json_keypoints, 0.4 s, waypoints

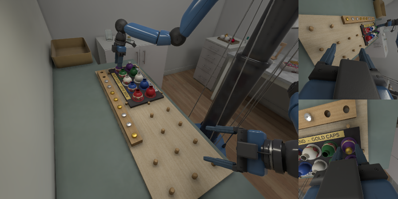R 412 -603 83, 17 -4 -98, -24 -97 0, 42. L 546 110 166, 12 -81 -58, -64 -51 57, 75. Base. Camera 836 130 511, -53 -53 -66, -74 67 7
{"right": {"points": [391.5, -597.6, 201.3, 419.0, -572.6, 83.1, 404.3, -633.1, 83.2]}, "left": {"points": [530.7, 206.5, 236.1, 515.2, 85.6, 193.6, 576.0, 134.1, 139.3]}, "base": [0.0, 0.0, 0.000]}

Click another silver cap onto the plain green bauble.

{"right": {"points": [398.1, -593.4, 223.1, 425.7, -568.5, 104.9, 411.0, -629.0, 105.1]}, "left": {"points": [530.6, 206.6, 236.2, 515.0, 85.7, 193.8, 575.8, 134.2, 139.5]}, "base": [0.0, -0.1, 0.000]}
